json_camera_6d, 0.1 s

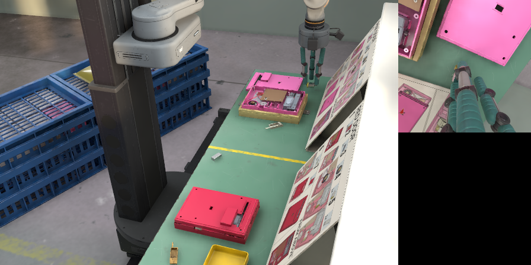R 396 -189 1731, 8 82 57, -72 -35 60, 30. Base. Camera 1650, -7 -82 -57
{"arm": {"position": [0.396, -0.189, 1.731], "rotation": [-0.689, 0.456, -0.564, -0.721, -0.350, 0.598], "gripper": 0.030}, "base": [0.000, 0.000, 0.000]}

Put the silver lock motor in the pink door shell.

{"arm": {"position": [0.377, -0.205, 1.702], "rotation": [-0.574, 0.501, -0.648, -0.816, -0.285, 0.504], "gripper": 0.025}, "base": [0.000, 0.000, 0.000]}
